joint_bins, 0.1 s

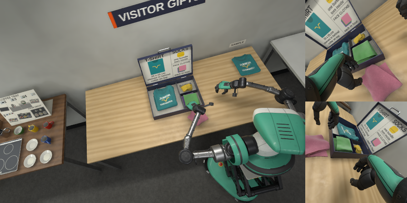R joints 90 22 -66 96 67 -70 18, 554 75 945, 5 7 -100, 63 77 8, 29, tips 15 25 124, 20 69 125, 4 69 125, -13 69 122, -28 71 109. L joints 109 90 -85 129 71 -75 50, 468 325 934, -5 -1 -100, -99 -14 5, 34, tips 15 -22 124, 21 -71 125, 4 -72 125, -12 -72 122, -27 -74 110. Torso joints 166. Base. Camera -97 583 2270, 48 4 -87, -21 -96 -16

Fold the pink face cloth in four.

128 128 128 128 128 128 128 76 128 128 128 128 128 128 128 128 128 128 128 128 128 128 128 126 131 127 131 124 130 132 89 128 128 128 128 128 128 128 128 128 128 128 128 128 128 128 128 128 128 128
